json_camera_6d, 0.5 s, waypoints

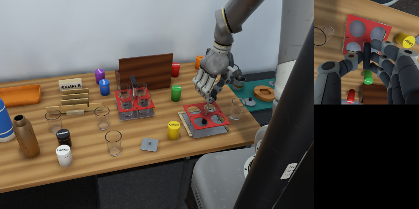R 200 -44 1005, -8 78 62, -88 23 -41, 10, tips 0 -17 174, 30 16 177, 0 16 177, -30 16 177. Base. Camera 761, 4 -77 -64
{"arm": {"position": [0.200, -0.044, 1.005], "rotation": [0.461, 0.581, -0.671, -0.884, 0.234, -0.405], "gripper": 0.010, "thumb": [0.000, -0.017, 0.174], "index": [0.030, 0.016, 0.177], "middle": [0.000, 0.016, 0.177], "ring": [-0.030, 0.016, 0.177]}, "base": [0.000, 0.000, 0.000]}

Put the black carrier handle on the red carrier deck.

{"arm": {"position": [0.199, -0.039, 1.010], "rotation": [0.457, 0.582, -0.672, -0.886, 0.232, -0.402], "gripper": 0.000, "thumb": [0.000, 0.005, 0.164], "index": [0.030, 0.002, 0.172], "middle": [0.000, 0.002, 0.172], "ring": [-0.030, 0.002, 0.172]}, "base": [0.000, 0.000, 0.000]}
